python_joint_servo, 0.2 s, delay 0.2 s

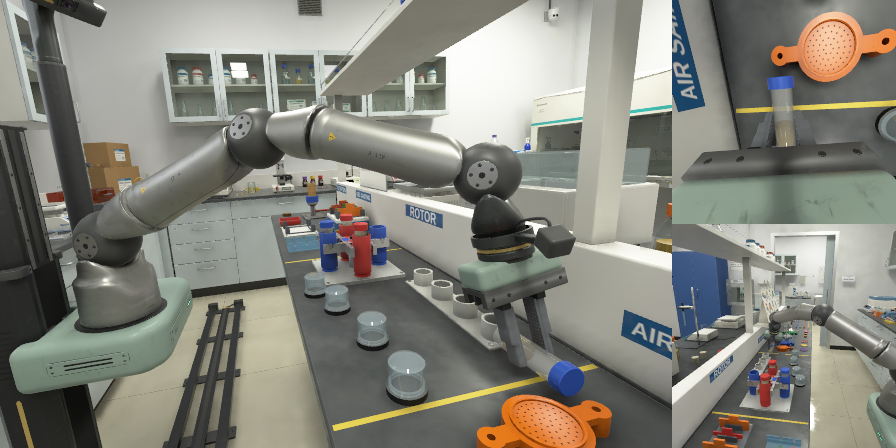R joints 22 58 -28 53 22 59 47, 648 -427 36, 16 -21 -97, -99 0 -16, 27. Torso joints 446. Camera 342 -735 283, 22 96 -20, 97 -23 -5
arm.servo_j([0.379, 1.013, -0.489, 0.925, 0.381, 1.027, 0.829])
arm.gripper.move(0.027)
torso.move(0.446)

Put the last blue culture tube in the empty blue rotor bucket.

arm.servo_j([0.254, 0.822, -0.518, 1.182, 0.341, 0.975, 0.853])
arm.gripper.move(0.019)
